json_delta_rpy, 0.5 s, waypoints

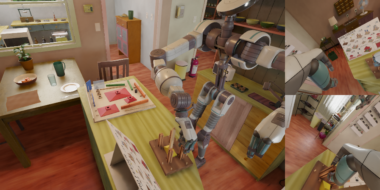R 647 384 114, 17 2 -98, 16 99 5, 10, tips 22 34 153, 23 79 155, 7 50 80. L 580 633 348, 0 0 -100, -98 -20 0, 15, tips 21 -33 153, 23 -83 155, 8 -54 93. Base. Camera 1108 766 822, -40 -72 -56, -88 47 2

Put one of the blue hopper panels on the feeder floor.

{"right": {"position": {"x": -0.1, "y": 0.0, "z": 14.6}, "grip": 0.10, "thumb": {"thumb_x": 0.1, "thumb_y": 0.7, "thumb_z": 0.0}, "index": {"index_x": -0.1, "index_y": 0.9, "index_z": 0.0}, "middle": {"middle_x": 0.9, "middle_y": 3.6, "middle_z": 10.8}}, "left": {"position": {"x": -0.1, "y": 0.1, "z": -0.6}, "grip": 0.12, "thumb": {"thumb_x": -0.1, "thumb_y": -0.5, "thumb_z": 0.0}, "index": {"index_x": -0.3, "index_y": 1.0, "index_z": -0.1}, "middle": {"middle_x": -0.1, "middle_y": -0.1, "middle_z": 0.2}}, "base": {"forward": -0.1, "left": 0.1, "turn_left": 0.0}}
